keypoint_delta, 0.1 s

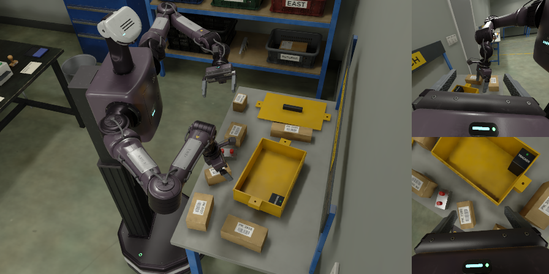R -4 1135 892, 34 93 17, 26 8 -96, 110. L -16 909 1090, -9 19 -98, -96 25 13, 110. Base. Camera 1305, -5 73 68, 100 7 0

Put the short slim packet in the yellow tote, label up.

R490516529493506496499500497 L500500500500499500500499500 B500500500
